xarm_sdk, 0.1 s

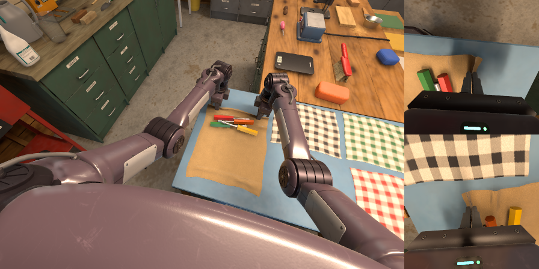R 650 -114 894, 1 1 -100, -100 2 -1, 2. L 655 90 894, 0 0 -100, 100 -1 0, 2. Base. Camera 122 18 1518, 50 14 -86, 27 -96 0
right.set_servo_cartesian([650.4, -113.7, 893.7, -179.5, 0.3, -91.0])
right.set_gripper_position(18)
left.set_servo_cartesian([655.2, 89.8, 893.7, 179.8, 0.0, 89.4])
left.set_gripper_position(19)
base.move(0.0, 0.0, 0.0)

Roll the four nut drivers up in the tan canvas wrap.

right.set_servo_cartesian([647.7, -114.1, 889.5, -180.0, 0.3, -90.9])
right.set_gripper_position(1)
left.set_servo_cartesian([653.3, 89.8, 889.5, 180.3, -0.1, 89.3])
left.set_gripper_position(0)
